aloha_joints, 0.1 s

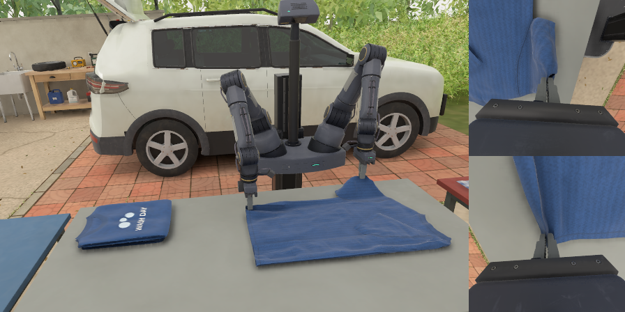R joints 11 39 -4 101 -28 41 -83, 453 -302 43, -5 0 -100, 100 0 -5, 4. L joints -12 26 -12 125 -28 32 -65, 360 207 89, 0 0 -100, -100 -1 0, 2. Torso joints 530. Base. Camera 1630 -439 747, -92 7 -38, 9 99 -5
[-0.202, 0.455, -0.217, 2.186, -0.487, 0.564, -1.138, 0.02, 0.193, 0.687, -0.068, 1.762, -0.482, 0.710, -1.441, 0.03, 0.530, 0.000, 0.000, 0.000]

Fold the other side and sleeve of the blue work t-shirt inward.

[-0.191, 0.432, -0.187, 2.113, -0.451, 0.659, -1.178, 0.00, 0.190, 0.687, -0.058, 1.727, -0.469, 0.761, -1.452, 0.05, 0.530, 0.000, 0.000, 0.000]
